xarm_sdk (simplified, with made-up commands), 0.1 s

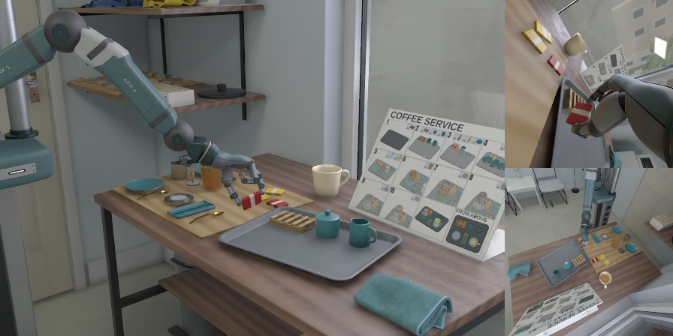R 431 602 89, 43 17 -89, 15 95 26, 33, tips 16 12 125, 14 76 125, 6 45 62. Base. Camera 1595 -168 586, -80 53 -29, 56 83 -2
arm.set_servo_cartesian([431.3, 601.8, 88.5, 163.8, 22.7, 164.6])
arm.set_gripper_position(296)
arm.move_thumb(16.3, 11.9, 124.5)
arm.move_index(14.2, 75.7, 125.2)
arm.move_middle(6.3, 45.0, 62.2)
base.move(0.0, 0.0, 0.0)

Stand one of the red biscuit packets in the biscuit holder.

arm.set_servo_cartesian([440.1, 622.1, 88.7, 166.1, 29.9, 171.1])
arm.set_gripper_position(159)
arm.move_thumb(16.4, 23.9, 123.5)
arm.move_index(15.5, 64.4, 123.6)
arm.move_middle(6.4, 45.0, 62.2)
